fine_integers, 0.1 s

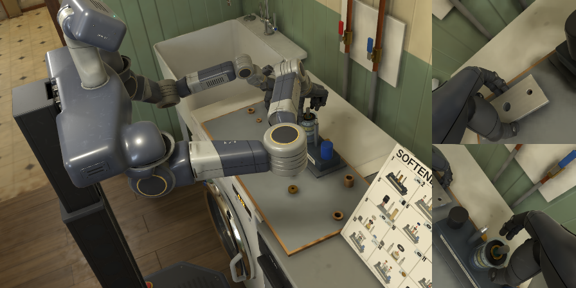R 615 4 1016, -2 1 -100, 91 42 -1, 58, tips 15 9 125, 24 82 125, 7 83 125, -10 42 57, -22 41 52. L 631 249 882, 0 0 -100, -100 0 0, 52, tips 15 -13 125, 24 -80 126, 7 -79 126, -10 -40 66, -21 -39 60. Base. Camera 44 -940 1839, 20 74 -64, 92 -37 -15
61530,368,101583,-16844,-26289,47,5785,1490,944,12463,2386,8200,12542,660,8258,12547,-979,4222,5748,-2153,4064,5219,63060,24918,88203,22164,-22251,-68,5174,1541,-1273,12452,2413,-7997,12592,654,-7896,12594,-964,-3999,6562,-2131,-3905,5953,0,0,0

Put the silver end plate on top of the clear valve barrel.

61369,291,105713,-16726,-26357,64,3892,1491,2147,12459,2378,7587,12539,661,7558,12547,-991,4033,6657,-2082,3863,5961,63040,24924,88202,22167,-22242,-59,3723,1540,-1180,12448,2413,-7397,12592,653,-7903,12574,-968,-3989,6556,-2109,-3908,5964,-1,-1,-1
